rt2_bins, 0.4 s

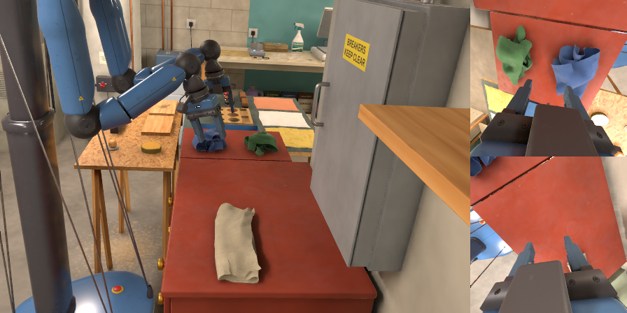R 447 -86 1068, 34 1 -94, 88 -36 32, 61. L 487 215 1054, 24 0 -97, -97 0 -24, 65. Base. Camera 418 -1291 1530, 8 91 -40, 100 -6 6

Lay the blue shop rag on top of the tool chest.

0 133 192 126 120 145 157 104 121 150 131 128 128 128 109 128 128 128
